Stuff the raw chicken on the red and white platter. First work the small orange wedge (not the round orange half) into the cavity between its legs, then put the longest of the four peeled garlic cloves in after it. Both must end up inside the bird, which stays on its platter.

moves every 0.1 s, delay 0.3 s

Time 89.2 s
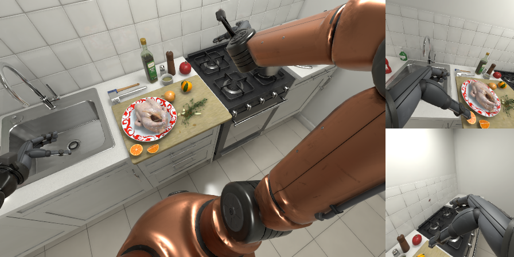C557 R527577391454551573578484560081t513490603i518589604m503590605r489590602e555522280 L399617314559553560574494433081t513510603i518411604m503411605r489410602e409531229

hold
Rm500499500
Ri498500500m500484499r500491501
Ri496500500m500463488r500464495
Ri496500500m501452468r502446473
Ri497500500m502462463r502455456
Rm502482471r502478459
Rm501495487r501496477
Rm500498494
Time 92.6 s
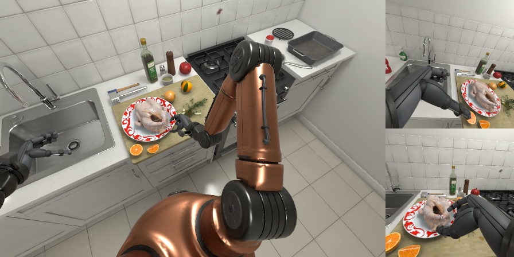C557 R476662359423564507496484599025t512514604i513566605m505537563r492534556e536568340 L399617314559554560574494433081t513510603i518411604m503411605r489410602e409531229

R481531489499490498500
R487522492499493498500
R493512495500496499500
hold
hold
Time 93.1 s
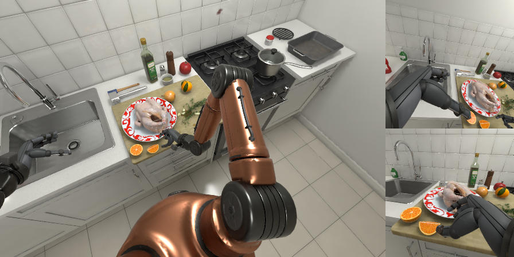C557 R462685350426566487471487595025t512514604i513566605m505537563r492534556e527587345 L399617314559554560574494433081t513510603i518411604m503411605r489410602e409531229

hold
hold
R494504498503501500500
R488509495505501501500
R487512495505501501500
R489513496504501501500
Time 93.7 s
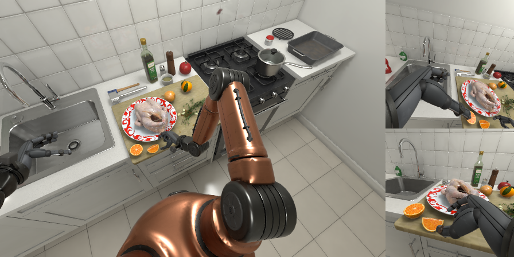C557 R461687349427567485469487594025t512514604i513566605m505537563r492534556e525590345 L399617314559553560574494433081t513510603i518411604m503411605r489410602e409531229

R491512497
R493511499
R495510500
R496509499
R498505499
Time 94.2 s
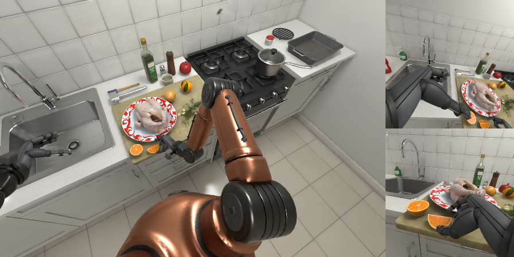C557 R455693348426567491471480593025t512514604i513566605m505537563r492534556e520599345 L399617314559553560574494433081t513510603i518411604m503411605r489410602e409531229

hold
hold
hold
hold
Rt500505500i500496500
hold
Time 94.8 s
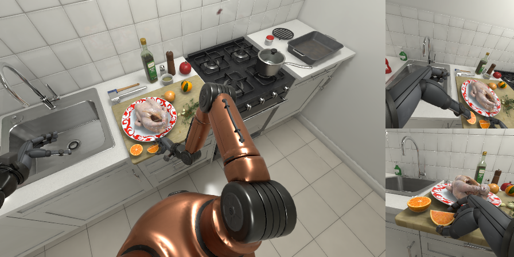C557 R453697347426567491471480593025t512514604i513566605m505537563r492534556e518603344 L399617314559553560574494433081t513510603i518411604m503411605r489410602e409531229

Rt500505500i500496500
Rt500504500i500496500
Rt500503500i500496500
Rt500503500
Rt500503500i500496500
Rt500503500
Rt500503500i500496500
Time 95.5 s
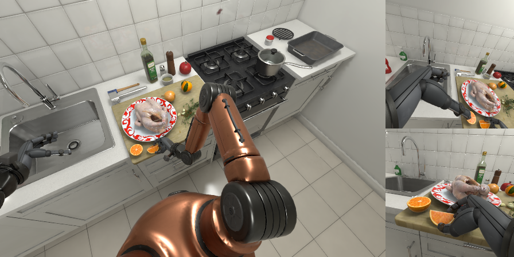C557 R453697348426567492471480593016t513520604i513561605m505537563r492534556e518603344 L399617314559553560574494433081t513510603i518411604m503411605r489410602e409531229

Rt500499500i500496500
Ri500495500
Ri500495500
Ri500494500
Ri500493500
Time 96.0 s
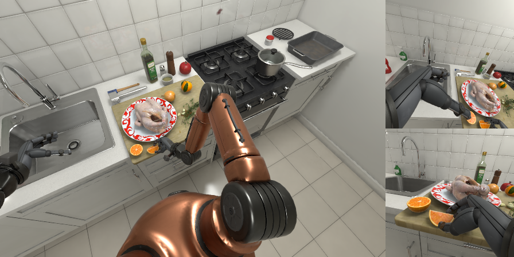C557 R453697348426567492471479593013t513521604i513558606m505537563r492534556e518603344 L399617314559553560574494433081t513510603i518411604m503411605r489410602e409531229

Ri501492499
Rt500504499i501494498r500500499
Rt500509499i501490497m500500498r500500498
Rt501513498i502487496m500500497
Rr500500497
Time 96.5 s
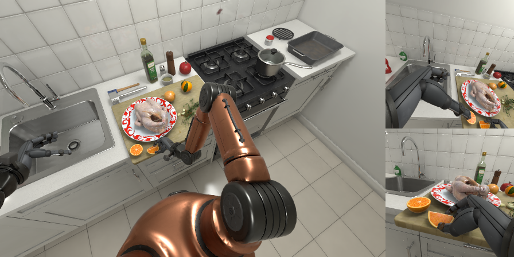C557 R453697348426567492471479593013t513519605i513554606m505537563r492534556e518603344 L399617314559553560574494433081t513510603i518411604m503411605r489410602e409531229

Rm500500497
Rt500511497m500500497r500500498
Rt500512497r500500498
Rm500500497r500500498
R500495499r500500498
R501486498m500500497r500500498
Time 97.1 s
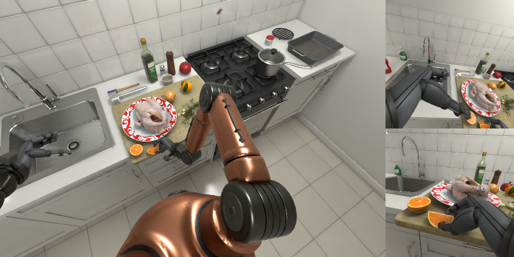C557 R453697348426567492471480593010t513522605i514553606m505537559r492534552e518603344 L399617314559553560574494433081t513510603i518411604m503411605r489410602e409531229

R502478498502499498500i501488496r500500498
R501473501506497495500m500500498r500501498
R499472504509495492500m500501498r500501498
R498473505512494490500e485463493
R498475505513493489500r500501499
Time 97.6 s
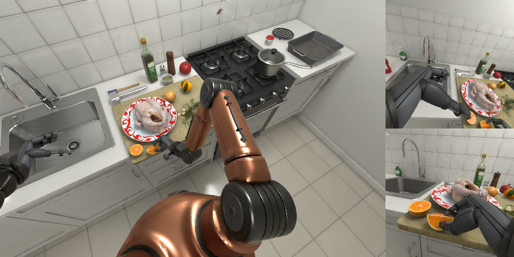C557 R453691347427568492470479593007t512524604i514550605m505537555r492534549e519597345 L399617314559553560574494433081t513510603i518411604m503411605r489410602e409531229

R497476506513493489500
R497476506513494489500r500501499
R498476505513494489500
R498478506512494488500
R497481508512494488500
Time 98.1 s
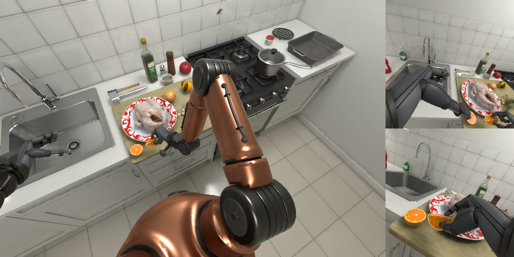C557 R453678350441581501455467583007t512524604i513549605m505538553r492536547e513578341 L399617314559553560574494433081t513510603i518411604m503411605r489410602e409531229

R497484509513493489500
R498488510513493489500
R498493512513494489500
R498497513513494489500
R498499514513493488500
